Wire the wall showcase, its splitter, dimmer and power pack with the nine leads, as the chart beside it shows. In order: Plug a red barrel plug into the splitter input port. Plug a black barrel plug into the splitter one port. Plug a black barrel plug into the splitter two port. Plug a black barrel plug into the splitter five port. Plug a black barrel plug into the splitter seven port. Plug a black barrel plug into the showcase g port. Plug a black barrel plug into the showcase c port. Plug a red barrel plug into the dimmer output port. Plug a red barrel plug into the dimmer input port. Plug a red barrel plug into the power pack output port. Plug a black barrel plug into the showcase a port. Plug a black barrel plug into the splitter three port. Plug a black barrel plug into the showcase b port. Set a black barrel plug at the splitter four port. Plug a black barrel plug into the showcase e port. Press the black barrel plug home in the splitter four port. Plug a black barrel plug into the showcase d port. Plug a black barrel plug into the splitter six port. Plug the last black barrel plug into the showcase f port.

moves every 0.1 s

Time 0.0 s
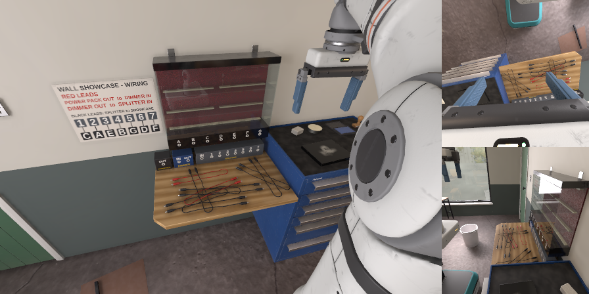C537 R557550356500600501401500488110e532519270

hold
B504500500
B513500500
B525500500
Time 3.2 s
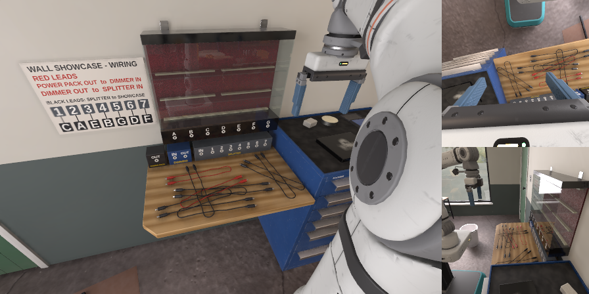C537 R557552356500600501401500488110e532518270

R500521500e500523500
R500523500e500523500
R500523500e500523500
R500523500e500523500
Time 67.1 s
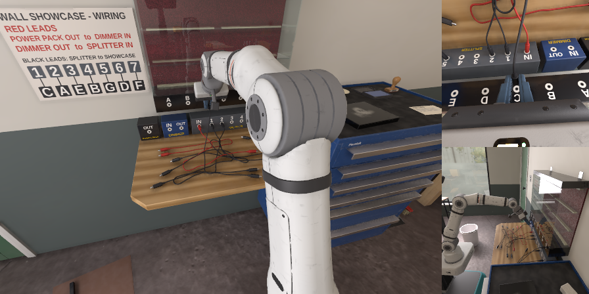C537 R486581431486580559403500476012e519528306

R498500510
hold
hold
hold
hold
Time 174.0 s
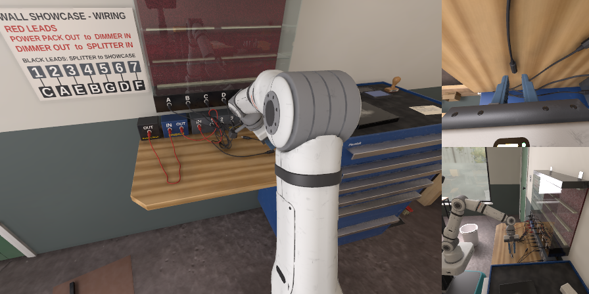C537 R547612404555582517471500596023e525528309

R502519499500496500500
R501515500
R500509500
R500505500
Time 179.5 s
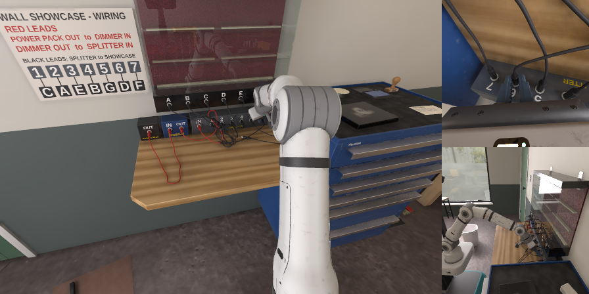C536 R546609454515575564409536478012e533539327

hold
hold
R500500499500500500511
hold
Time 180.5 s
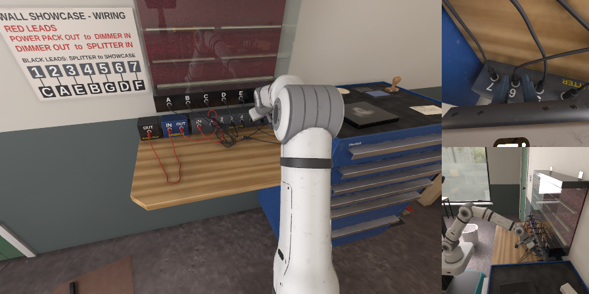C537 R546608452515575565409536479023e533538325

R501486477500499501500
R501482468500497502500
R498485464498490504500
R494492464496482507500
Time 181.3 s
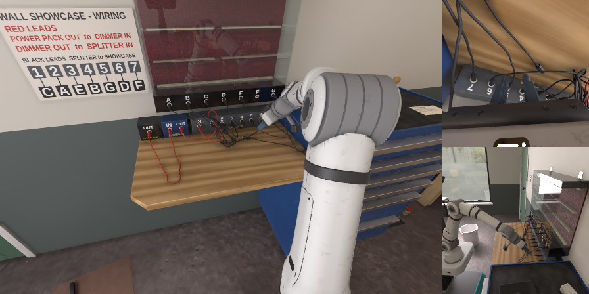C537 R542605429471580552426515434026e539530311

R489507477490469510500
R491506480491475507500
R495504487493483504500
R498502493496491502500
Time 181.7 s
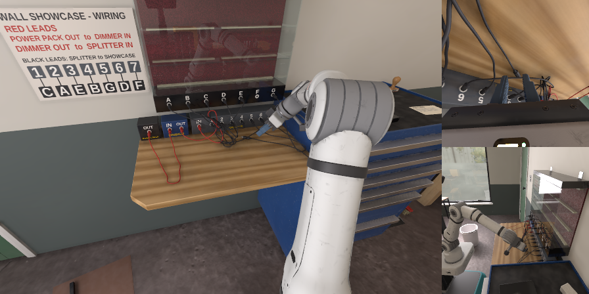C537 R539607422451582531449502414026e544534317

hold
hold
R500500500
R498505501
R496511503
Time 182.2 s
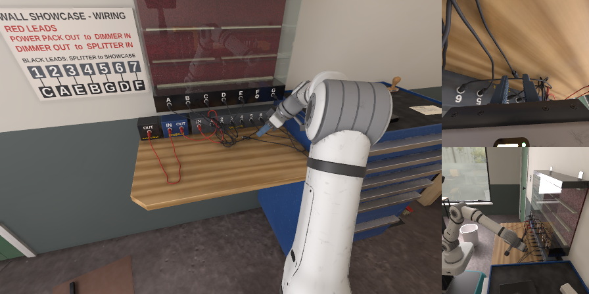C537 R538607422450582530450501413026e544534318

R492519506
R489523508
R485518509
R482510510
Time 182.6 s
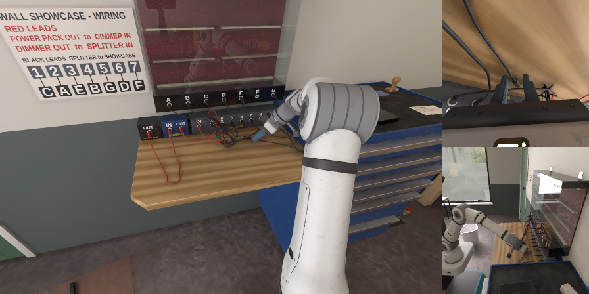C537 R534615425450582529450501413026e543537322

R482504510
R484504509
R487503507
R490504505
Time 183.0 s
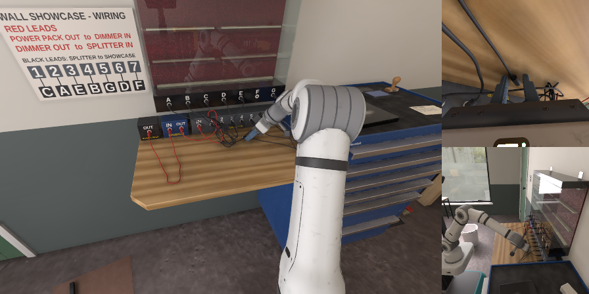C537 R528617428450582529450501413026e541538325

R493504504
hold
hold
hold
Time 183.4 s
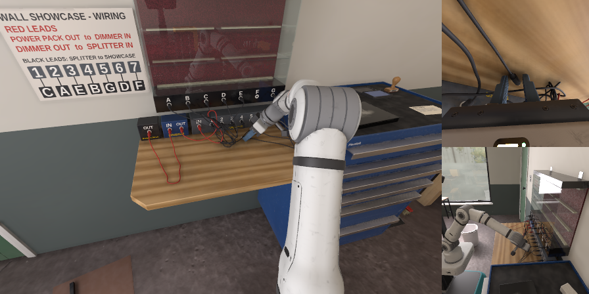C536 R526618430450582530450501413026e540539326

hold
R499502501500500500474
hold
hold
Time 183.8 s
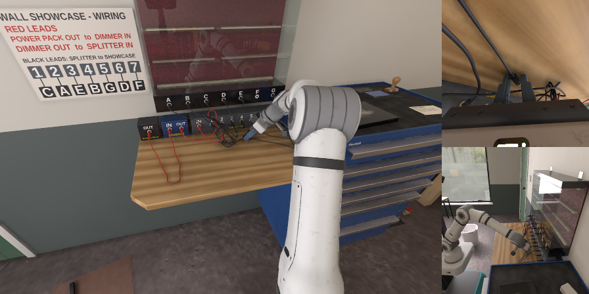C536 R526618430451582529450501413013e540539326

hold
hold
hold
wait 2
R504500497
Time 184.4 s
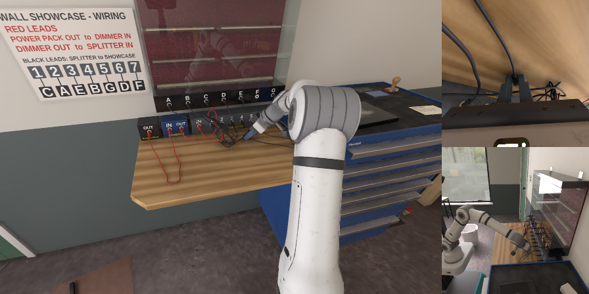C536 R526618430450582530450501413011e540539326

R510497493
R521494484
R528491478
R529490475500501500500
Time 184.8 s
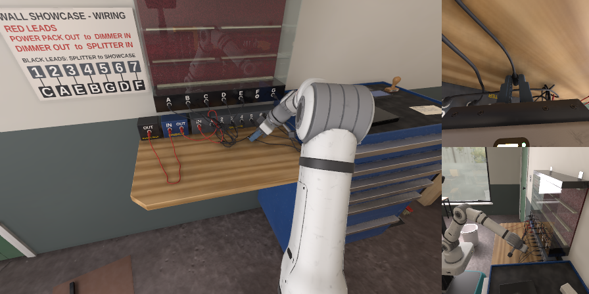C537 R532616425450582530450501413011e543536321

R526488477500503500500
R518479486500510500500
R511467496499517500500
R505455505499525500500
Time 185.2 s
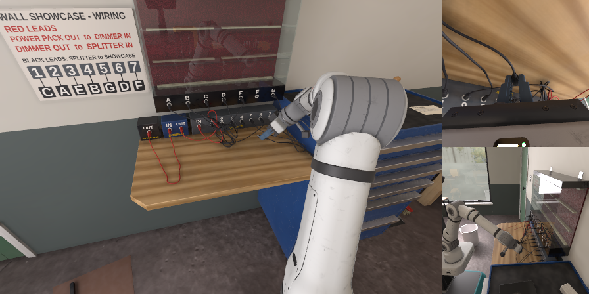C537 R541608418454581536439501421011e544531312

R504447514500531500500
R503446525500535499500
R502452535500535499500
R499465542500530500500
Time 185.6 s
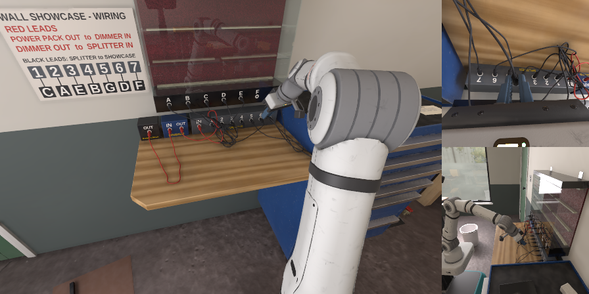C537 R543587427475582551411501455011e539527306

R497476543501523501500
R495489539501514500500
R495497531500506500500
R496500518
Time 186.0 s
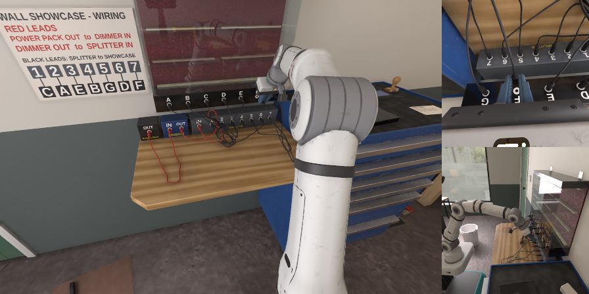C537 R541581442487582556403501476011e537533317

R498500508
hold
hold
R500500500
R500500500
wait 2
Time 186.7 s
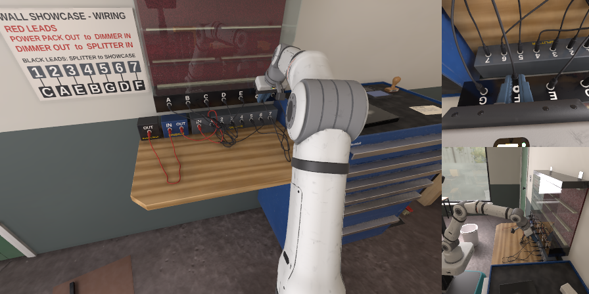C537 R540581445487582556403500476011e537534319

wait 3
R499499504
R498498508
R497499510
R497499510
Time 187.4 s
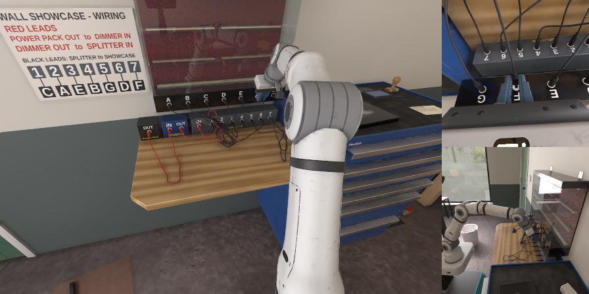C537 R540580447487582556403500476011e537536322

R498499509
R498500510
R498500509
R497500511
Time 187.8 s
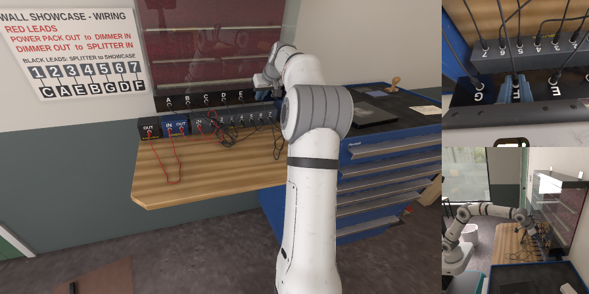C536 R539580450487582555403500476011e537538326

R498500510
R498500509
R499500506
hold
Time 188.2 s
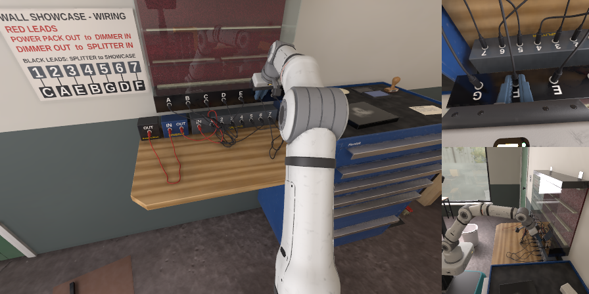C536 R539580452487583555403500476011e537540328

hold
hold
R499500502
R500500499
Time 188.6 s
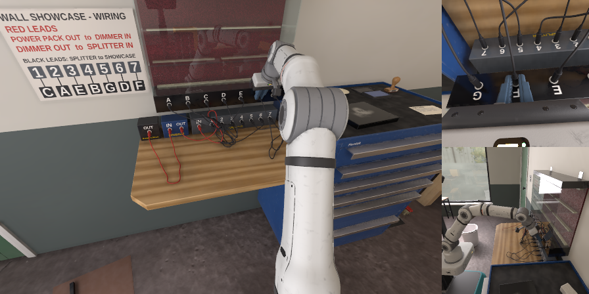C536 R539580452487583555403500476011e537540327

hold
R500500499501500500500
hold
hold
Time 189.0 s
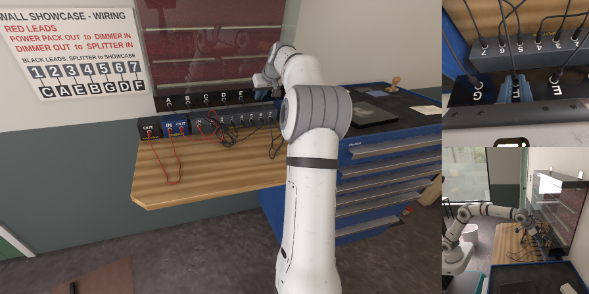C537 R539580451487582556403501476011e537538326

R500500499500500500512
hold
hold
hold
hold
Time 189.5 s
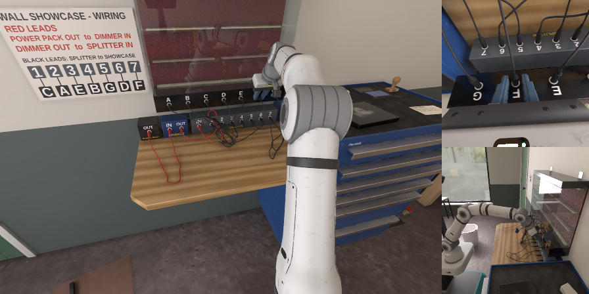C537 R539580451487581557403501476023e537538325

hold
R502494496500500500513
R502488490
R502477479499500500500
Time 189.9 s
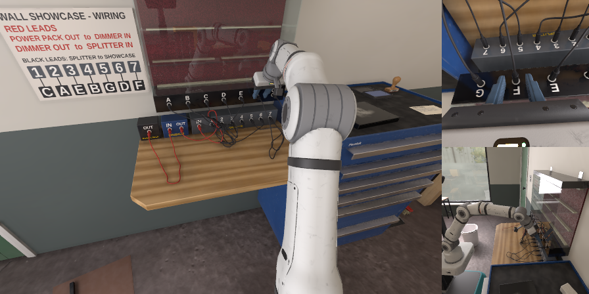C537 R539577448487581556403501476036e537537324

R498469470
R486464462497500499500
R472465457495500499500
R460467459493500499500
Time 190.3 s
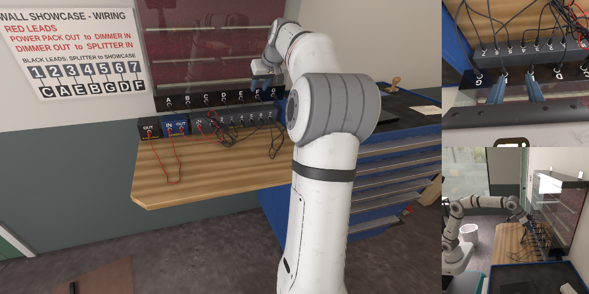C537 R534565435487584554403501476036e534530312

R454469462493500499500
R450468467493500498500
R447467471493500498500
R448468477493500498500
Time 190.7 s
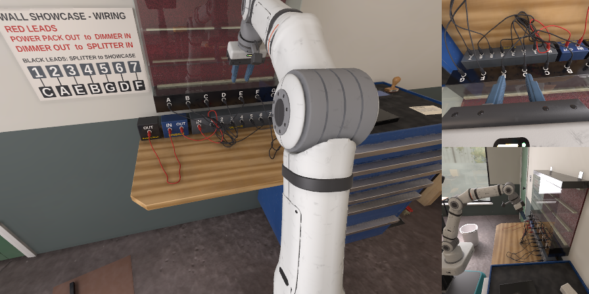C537 R512551420490589545403501477036e527527306

R450471482493499499500
R459476486494499499500
R470483489495500500500
R483491493
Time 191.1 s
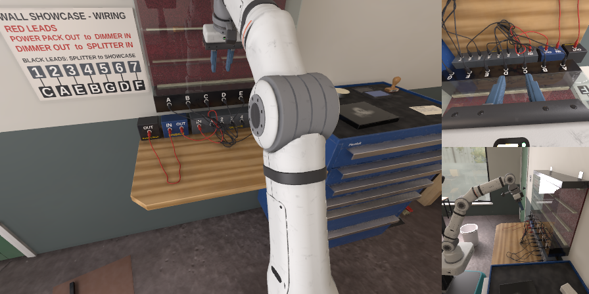C537 R498542415491592538403500476036e521530311

R493496497499500500500
hold
hold
hold
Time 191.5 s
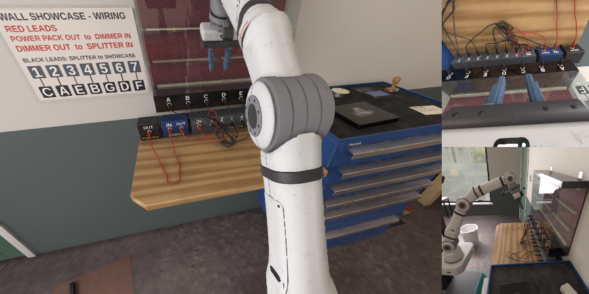C537 R496541414491592537403500476036e520530312

hold
hold
hold
hold
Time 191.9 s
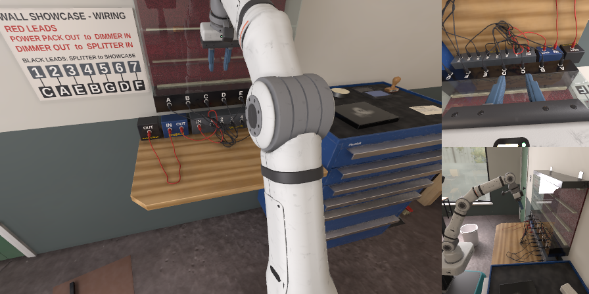C537 R496541414491592537403500476036e520530312

hold
hold
hold
hold
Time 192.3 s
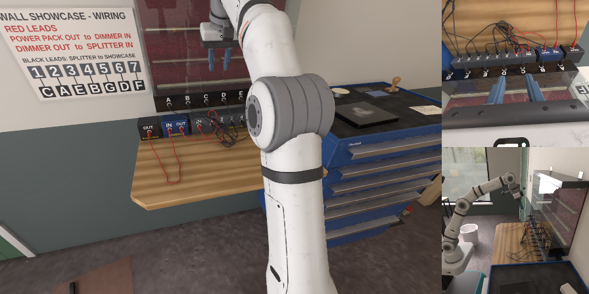C537 R496541414491592537403500476036e520530312

done
